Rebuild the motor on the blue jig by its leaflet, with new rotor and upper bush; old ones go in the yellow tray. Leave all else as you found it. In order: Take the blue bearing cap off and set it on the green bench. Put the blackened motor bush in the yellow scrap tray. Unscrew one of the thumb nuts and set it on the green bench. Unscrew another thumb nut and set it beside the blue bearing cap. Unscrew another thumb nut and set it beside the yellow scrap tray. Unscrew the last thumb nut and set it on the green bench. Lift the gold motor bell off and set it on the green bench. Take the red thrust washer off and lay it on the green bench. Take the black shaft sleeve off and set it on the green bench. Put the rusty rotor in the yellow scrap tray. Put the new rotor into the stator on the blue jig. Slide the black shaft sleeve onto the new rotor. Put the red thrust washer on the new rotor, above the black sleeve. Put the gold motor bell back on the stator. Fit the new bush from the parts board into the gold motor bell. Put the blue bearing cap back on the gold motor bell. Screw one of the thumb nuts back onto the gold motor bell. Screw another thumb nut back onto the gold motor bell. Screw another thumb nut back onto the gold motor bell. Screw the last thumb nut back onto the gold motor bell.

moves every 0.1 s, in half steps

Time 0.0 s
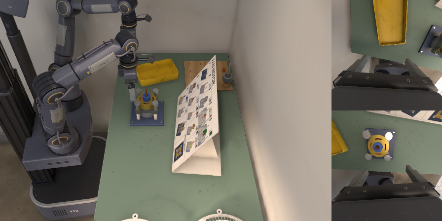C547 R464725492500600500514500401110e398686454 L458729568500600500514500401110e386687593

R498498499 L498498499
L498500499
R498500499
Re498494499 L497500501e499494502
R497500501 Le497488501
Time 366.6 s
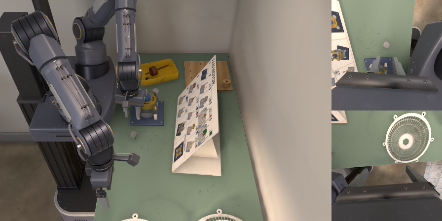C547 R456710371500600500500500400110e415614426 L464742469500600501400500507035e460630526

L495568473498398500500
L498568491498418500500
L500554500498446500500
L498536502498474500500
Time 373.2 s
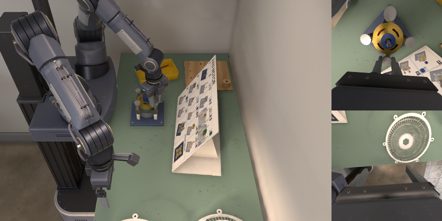C547 R456710371500600500500500400110e415614426 L487745492500600500577500564024e437628508

L500502502500600500500
L500502502500612500500
L500502502500618500500
L500502502500620500500
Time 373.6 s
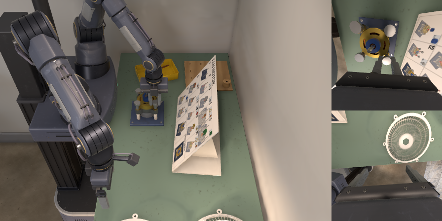C547 R456710371500600500500500400110e415614426 L487745492500600500599500490024e443625516

L500502502500622500500
L500502502500618500500
L500502502500620500500
L500502502500622500500
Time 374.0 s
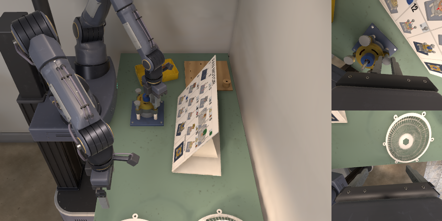C547 R456710371500600500500500400110e415614426 L487745492500600500554500416024e451624524

L500502502500624500500
L500502502500620500500
L500502500500620500500
L500502500500622500500
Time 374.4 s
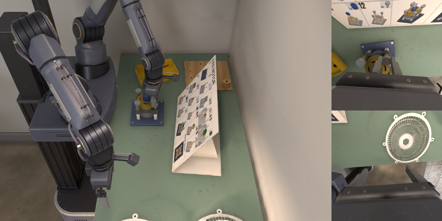C547 R456710371500600500500500400110e415614426 L487745492500600500468500405024e458625533

L500502500500622500500
L500502500500620500500
L500502500500620500500
L500502500500620500500
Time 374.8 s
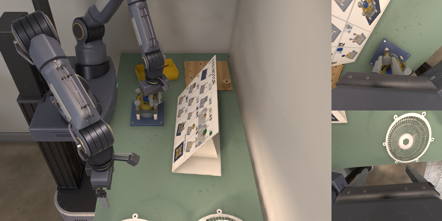C547 R456710371500600500500500400110e415614426 L487745492500600500406500465024e465628540

L500502500500624500500
L500502500498620500500
L500502500498622500500
L500502500498620500500
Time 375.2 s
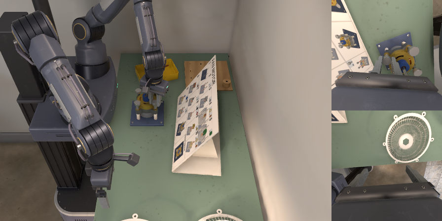C547 R456710371500600500500500400110e415614426 L487745492500600500415500553024e472633547

L500502500500620500500
L500502500500620500500
L500502500498622500500
L500502500498620500500
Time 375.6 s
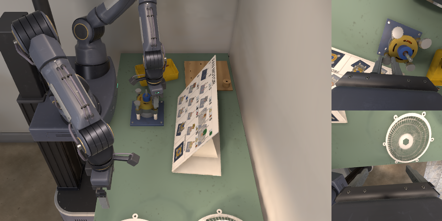C547 R456710371500600500500500400110e415614426 L487745492500600500487500599024e478638553

L500502500500624500500
L500502500500622500500
L500502502498620500500
L500502502498614500510
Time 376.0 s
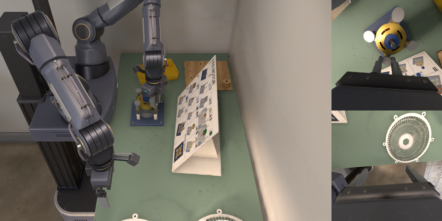C547 R456710371500600500500500400110e415614426 L487745492500600500570500572024e483645558

L500502502500584500509
L500502502500548500500
L498500502498520500500
L498498502498506500500
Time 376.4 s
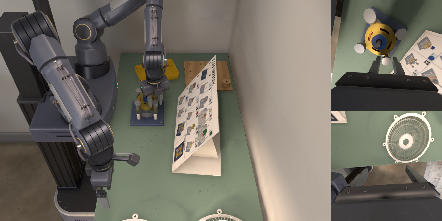C547 R456710371500600500500500400110e415614426 L487745492500600500593500537034e485648560

hold
hold
hold
hold
hold
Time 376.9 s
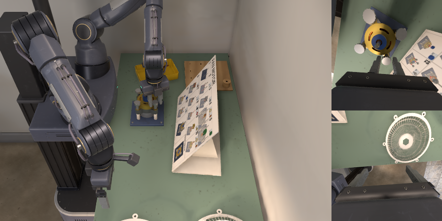C547 R456710371500600500500500400110e415614426 L487745492500600500593500536033e485648560

L498500502500464500500e499498496
L498500502500428500500
L498498502500402500500
L498498502500388500500
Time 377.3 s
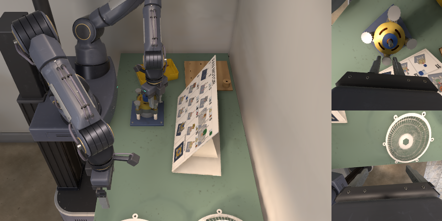C547 R456710371500600500500500400110e415614426 L487745492500600500560500580033e483645558

L498498502500384500500
L498498502500378500500
L500498502500378500500
L500498502500380500500
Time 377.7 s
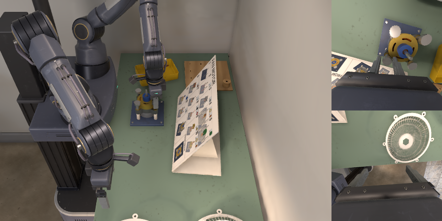C547 R456710371500600500500500400110e415614426 L487745492500600500474500597033e478638553

L498498502500380500500
L498498502500380500500
L498498502500380500500
L497498504500380500500
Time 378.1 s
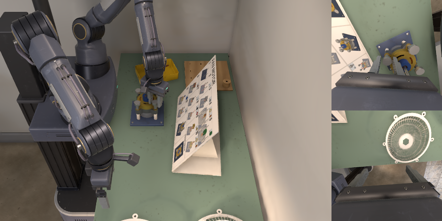C547 R456710371500600500500500400110e415614426 L487745491500600500408500540033e472633547

L497498504500382500500
L500498502500382500500
L500498502500382500500
L498498502500380500500
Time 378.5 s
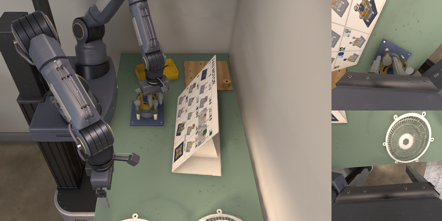C547 R456710371500600500500500400110e415614426 L487745492500600500412500453033e465628540

L498500502500382500500
L498500502500384500500
L498498502500380500500
L498498502500382500500
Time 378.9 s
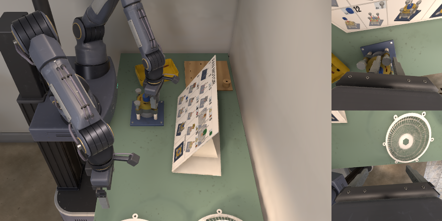C547 R456710371500600500500500400110e415614426 L487745492500600500480500402033e458626532

L498498502500380500500
L500498502500380500500
L500498502500380500500
L498500502500380500500
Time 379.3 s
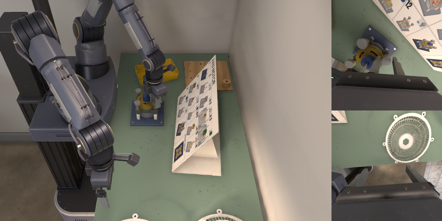C547 R456710371500600500500500400110e415614426 L487745492500600500565500424033e451625524

L498500502500378500500e468502465
L497498504500384500500
L499498504500380498500
L498498502500382498500
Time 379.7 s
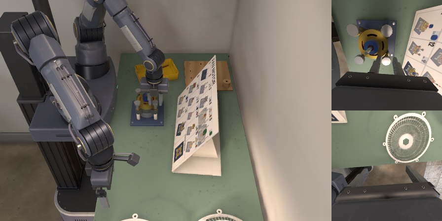C547 R456710371500600500500500400110e415614426 L487745492500600500600500503033e444625516

L498500502500382500500
L498500502500386500467
L500498502500418500500
L498498502500456500500
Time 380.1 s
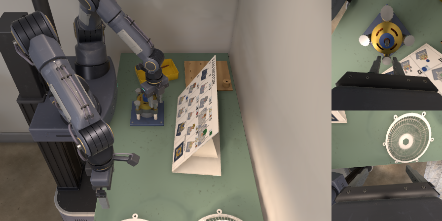C547 R456710371500600500500500400110e415614426 L487745492500600500574500567033e437628508

L498500502500482500500
L498500502
hold
hold
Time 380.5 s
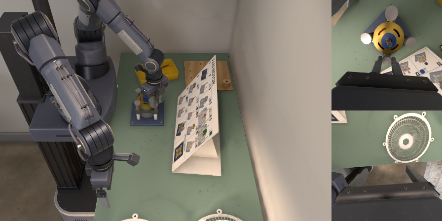C547 R456710371500600500500500400110e415614426 L487745491500600500571500570025e436629507

hold
hold
L497498504500534498500
L497498504498572498500
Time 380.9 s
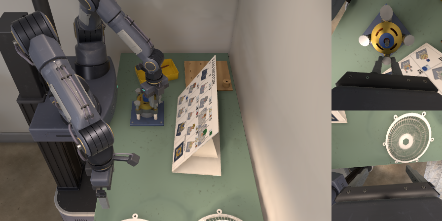C547 R456710371500600500500500400110e415614426 L487745491500600500582500557024e437628508

L497498504500598500500
L499498504500610500500
L499498504500620500500
L499498504500620500500
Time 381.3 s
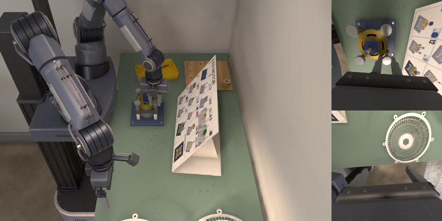C547 R456710371500600500500500400110e415614426 L487745491500600500597500477024e444625516

L499498504500620500500
L501498504500618500500
L502498502500622500500
L502498502500618500500
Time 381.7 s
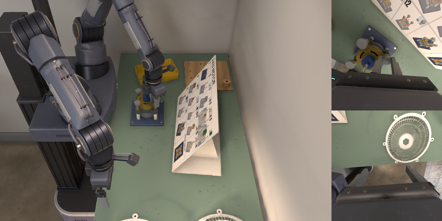C547 R456710371500600500500500400110e415614426 L486745492500600500544500410024e451625525

L502498502500618500500
L502498502500622500500
L502498500500620500500
L502498500500620500500
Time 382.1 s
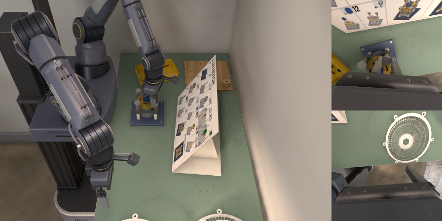C547 R456710371500600500500500400110e415614426 L486745492500600500456500410024e459626533

L502498500500620500500
L502498500500618500500
L502498498498622500500
L502498498498620500500
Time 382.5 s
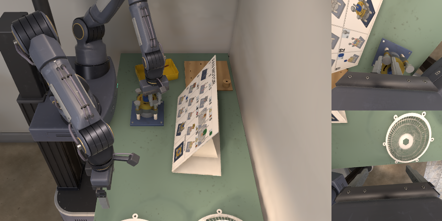C547 R456710371500600500500500400110e415614426 L487745492500600501403500477024e466629540

L500498498498618500500
L500498498498622500500
L500498498498618500500
L498498498498618500500
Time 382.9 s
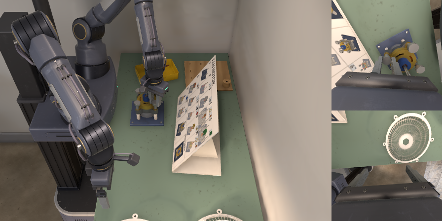C547 R456710371500600500500500400110e415614426 L487745492500600500422500562024e472633547

L498498498498618500500
L498498500500620500500
L498498500500620500500
L498498500500620500500
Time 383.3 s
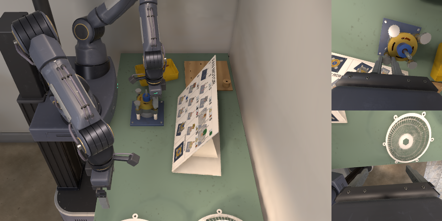C547 R456710371500600500500500400110e415614426 L487745492501600500499500600024e478638553

L498498500500622502500
L498498502500622502500e529538526
L498498502500618500500
L498498502500612500510
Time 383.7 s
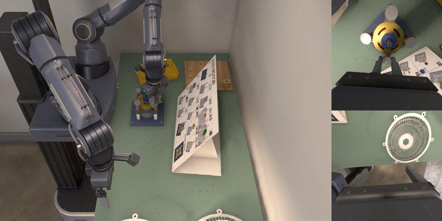C547 R456710371500600500500500400110e415614426 L487745491500600500578500563024e483645558

L498498502500580500509
L499498504500544500500
L499498504500518500500
L498500502
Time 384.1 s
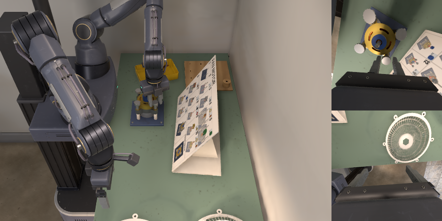C547 R456710371500600500500500400110e415614426 L487745492500600500593500536033e485648560

hold
hold
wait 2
L498498502500466500500
L498498502500428500500
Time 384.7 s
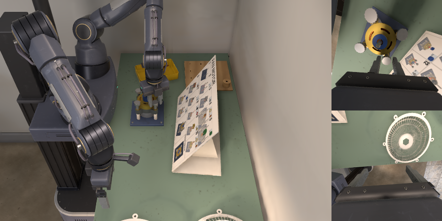C547 R456710371500600500500500400110e415614426 L487745492500600500589500545033e485648559

L498500502498402500500
L498500502498388500500
L498498502500380500500
L498498502500380500500e482476480
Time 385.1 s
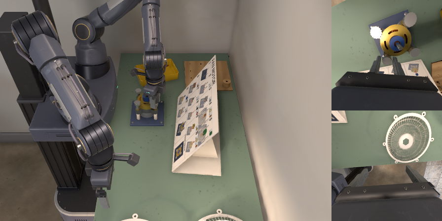C547 R456710371500600500500500400110e415614426 L487745491500600500530500595033e481642555

L500498502500380500500
L499498504500380500500
L498498502500378500500
L496498501500380500500
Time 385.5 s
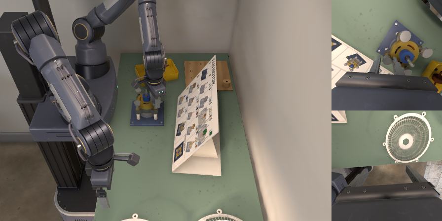C547 R456710371500600500500500400110e415614426 L487745492500600500443500582033e476636551

L498498502500382500500
L500498502500382500500
L500500502500382500500
L498498502500380500500
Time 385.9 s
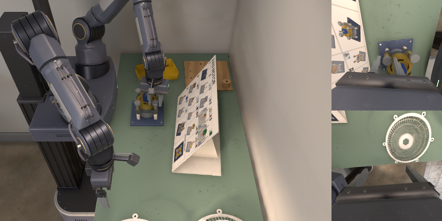C547 R456710371500600500500500400110e415614426 L487745491500600500400500508033e470631544

L497498504500380500500
L498498502500380500500
L498500502500380500500
L500498502500380500500
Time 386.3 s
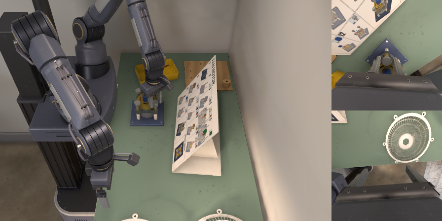C547 R456710371500600500500500400110e415614426 L487745491500600500431500427033e463627537

L497498504500380500500
L498498502500378500500
L498500502500382500500
L500500502500384500500
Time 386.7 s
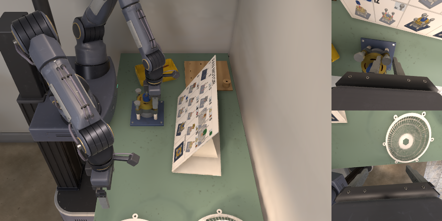C547 R456710371500600500500500400110e415614426 L487745492500600500515500401033e456625529

L498498502500384500500
L498498502500380500500
L498498502500380498500
L498500502500380498500
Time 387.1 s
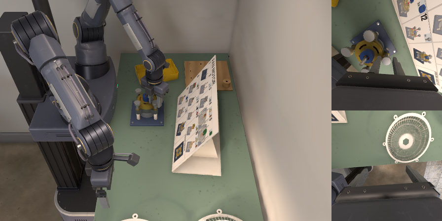C547 R456710371500600500500500400110e415614426 L487745492500600500586500450033e448625520

L498500502500382500500
L499500504500380500500
L500498502500382500500
L498498502500388500467
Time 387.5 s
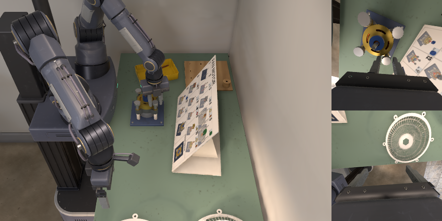C547 R456710371500600500500500400110e415614426 L487745492499600500593500536033e440627511

L498498502500420498500
L498500502500456498500
L499500504500480500500
hold
